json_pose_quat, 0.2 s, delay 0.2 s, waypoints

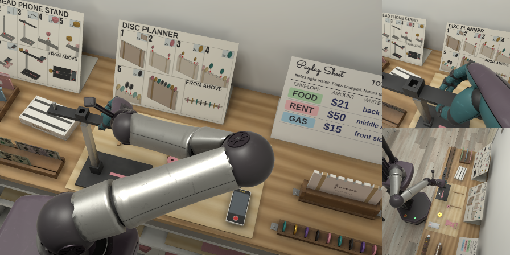R 454 115 314, -1 55 -83, 100 0 -1, 25, tips 15 26 124, 23 65 126, 7 66 125, -10 43 56, -22 42 51. Base. Camera -233 -294 1359, 57 13 -81, 27 -96 3
{"arm": {"position": [0.454, 0.115, 0.314], "rotation": [0.206, -0.678, -0.676, -0.200], "gripper": 0.025, "thumb": [0.015, 0.026, 0.124], "index": [0.023, 0.065, 0.126], "middle": [0.007, 0.066, 0.125], "ring": [-0.010, 0.043, 0.056], "little": [-0.022, 0.042, 0.051]}, "base": [0.000, 0.000, 0.000]}

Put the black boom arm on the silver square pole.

{"arm": {"position": [0.454, 0.115, 0.299], "gripper": 0.011, "thumb": [0.017, 0.042, 0.120], "index": [0.022, 0.055, 0.123], "middle": [0.006, 0.059, 0.123], "little": [-0.021, 0.041, 0.051]}, "base": [0.000, 0.000, -0.001]}
